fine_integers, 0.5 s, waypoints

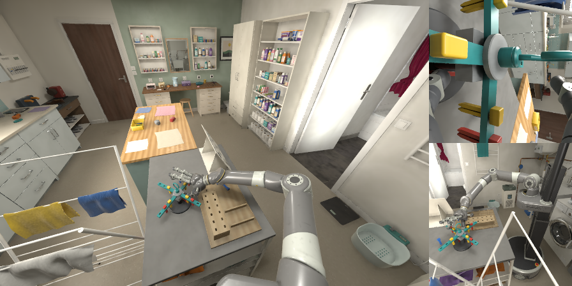R 564 467 978, -11 91 -40, 16 41 89, 138, tips 0 -81 176, 30 125 157, 0 80 178, -30 125 157. Base. Camera 27 169 1738, 80 12 -58, 14 -99 0
56402,46686,97755,-1184,-24845,-16032,13792,0,-8083,17636,3035,12495,15664,0,8039,17830,-3034,12491,15668,0,0,0

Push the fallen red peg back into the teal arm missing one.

55519,45369,97461,-1497,-24779,-15604,14598,0,-8915,17346,3034,12514,15661,0,8073,17822,-3034,12502,15678,-6,3,2
